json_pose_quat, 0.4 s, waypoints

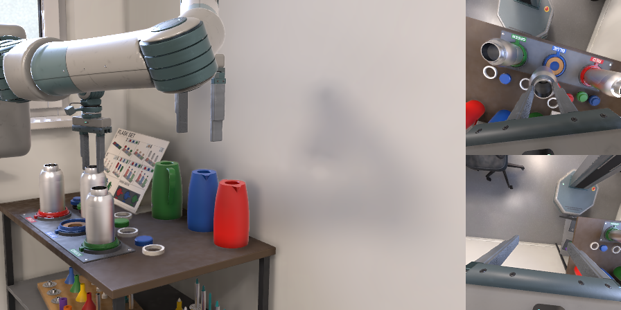R 397 -390 445, 0 0 -100, 0 100 0, 128. L 443 339 227, 0 0 -100, -44 90 0, 50. Base. Camera -244 -1421 626, 57 80 -19, 82 -58 2
{"right": {"position": [0.397, -0.390, 0.445], "rotation": [0.001, 0.000, -1.000, 0.001], "gripper": 0.128}, "left": {"position": [0.443, 0.339, 0.227], "rotation": [0.002, -0.227, 0.974, -0.001], "gripper": 0.050}, "base": [0.000, 0.000, 0.000]}

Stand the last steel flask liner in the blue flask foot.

{"right": {"position": [0.397, -0.389, 0.446]}, "left": {"position": [0.392, 0.379, 0.223], "rotation": [0.000, -0.227, 0.974, 0.001], "gripper": 0.040}, "base": [0.000, 0.000, -0.001]}
